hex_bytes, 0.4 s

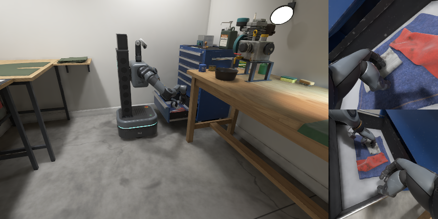R 215 771 1847, -24 96 -15, 43 25 87, 20, tips 17 29 124, 25 65 125, 6 65 124, -14 66 121. L 162 940 2140, 3 100 1, -94 3 -35, 47, tips 16 -15 123, 26 -79 125, 6 -79 124, -15 -79 121. Base. Camera 1126, 1 42 91, 100 -3 0

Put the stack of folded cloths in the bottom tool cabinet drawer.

800800800800800800CAF8008008008008008008008008008008008008037CC7FE8008008006A17FF8238008037E28008007CD8017FE7D8800800800800
